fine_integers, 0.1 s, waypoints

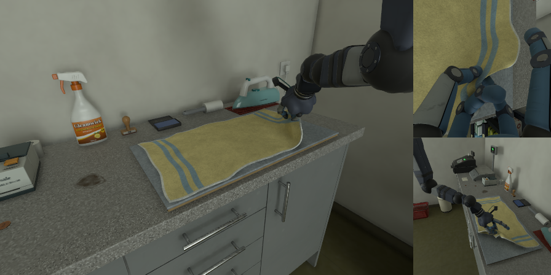R 444 -139 992, 64 -21 -74, -31 -95 1, 0, tips 0 -10 147, 86 0 147, 0 6 142, 21 0 94. Base. Camera -193 299 1267, 88 -18 -43, -22 -97 -5
44450,-13906,99226,27922,-4380,10739,37,0,-1032,14721,8573,0,14670,39,605,14248,2071,1,9450,0,0,0

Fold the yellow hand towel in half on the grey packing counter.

44358,-9823,101547,27979,-4190,10911,0,0,-693,14572,8561,0,14675,49,-566,13547,2078,1,9511,8,8,-1
